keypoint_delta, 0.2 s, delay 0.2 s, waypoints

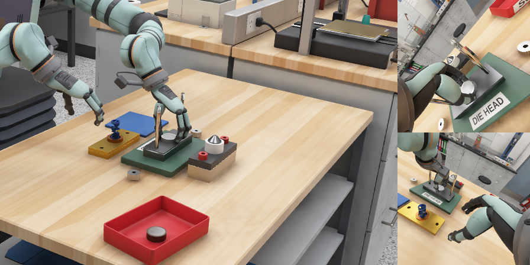R -206 505 1298, 18 92 35, 89 0 -45, 60, tips 12 3 105, 18 76 106, 3 76 105. L -22 567 1364, 0 100 0, -89 0 46, 30, tips 14 -17 104, 18 -60 105, 3 -58 105. Base. Camera 619, 3 38 93, 100 -8 0

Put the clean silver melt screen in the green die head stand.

R500500499492499505509499496t500496500i500504500m500504500 L500498500495500503505500497t500503500i500496500m500496500 B500500500
